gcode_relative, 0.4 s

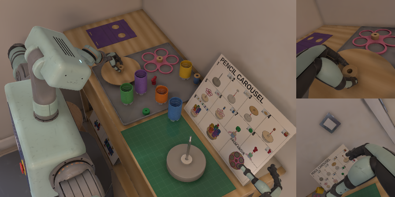R 495 -401 367, 24 97 -7, 90 -25 -37, 81, tips 13 -10 103, 18 89 104, 3 90 105. L 445 419 53, 44 -33 -84, -60 -80 0, 16, tips 13 -19 104, 14 -57 105, 5 -38 53. Base. Camera 49 -641 1116, 30 58 -75, 89 -45 1

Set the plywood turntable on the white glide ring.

T2 G91 G1 X10.0 Y-12.4 Z83.2 A0.0 B0.1 C-0.7 S0.6
